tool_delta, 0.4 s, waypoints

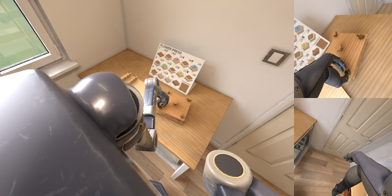R 465 452 -89, 0 100 0, 85 0 53, 96, tips 15 -12 123, 21 106 124, 4 106 125, -13 107 122, -28 104 102. L 96 695 513, -18 98 -9, -88 -20 -44, 15, tips 16 -31 124, 24 -62 125, 7 -60 125, -10 -41 64, -22 -39 59. Base. Head 58 50. Camera 1587, 0 77 64, 100 0 0

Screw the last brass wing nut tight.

R500500500t500500500 L501497500500480598485t500493498i499502500m500502499r500500496l501500497
